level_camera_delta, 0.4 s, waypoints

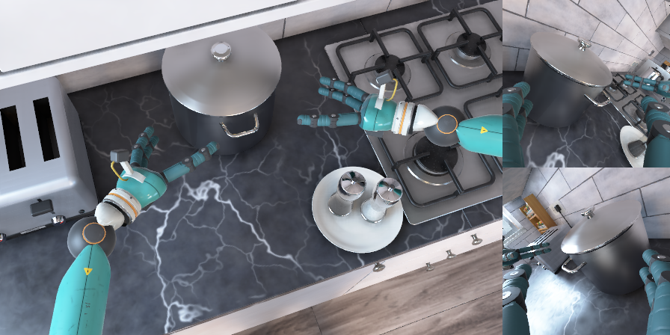R 149 790 489, -92 21 32, 38 46 80, 126, tips 0 -75 146, 12 74 146, -12 73 147. L -108 790 398, 50 22 84, 82 -45 -37, 126, tips 0 75 145, 12 -74 147, -12 -74 147. Camera 1015, 3 91 41, 100 -3 0

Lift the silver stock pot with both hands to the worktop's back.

done
